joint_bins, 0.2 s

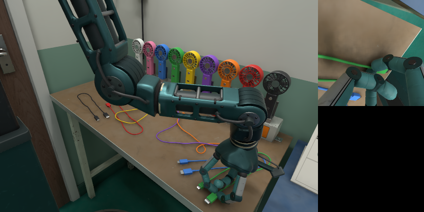R joints 61 12 80 11 -82 128, 223 -313 -1, -42 7 -90, -89 15 43, 16, tips 0 30 105, 9 5 137, -9 5 137. Torso joints 761. Base. Camera -111 -419 439, 64 58 -50, 68 -73 1

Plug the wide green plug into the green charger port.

128 128 128 128 128 128 1 128 128 129 126 127 124 135 124 119 128 128 128 128
